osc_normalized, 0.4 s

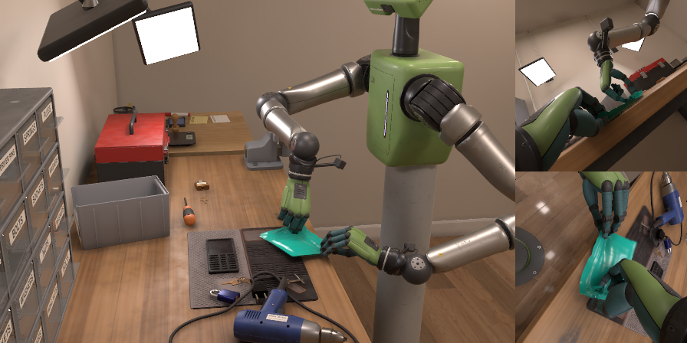R 391 146 27, 15 -45 -88, 13 89 -43, 13, tips 15 26 124, 15 65 125, 6 43 74, -10 41 66, -21 40 59. L 331 270 12, 75 -47 -46, -39 25 -89, 0, tips 19 -47 122, 22 -60 127, 4 -55 125, -13 -49 122, -27 -51 109. Camera 739 1571 706, -16 -93 -34, -98 17 0

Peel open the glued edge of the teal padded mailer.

[0.001, 0.006, 0.000, -0.029, 0.001, -0.007, 0.81, -0.001, 0.032, 0.000, 0.006, 0.024, 0.003, 0.000, 0.000, 0.000, 0.000, 0.000, 0.000, 0.000, 0.000, 0.000, 0.000, 0.000, 0.000, 0.000, 0.000, 0.000, 1.00, 0.000, 0.000, 0.000, 0.000, 0.000, 0.000, 0.000, 0.000, 0.000, 0.000, 0.000, 0.000, 0.000, 0.000, 0.000]
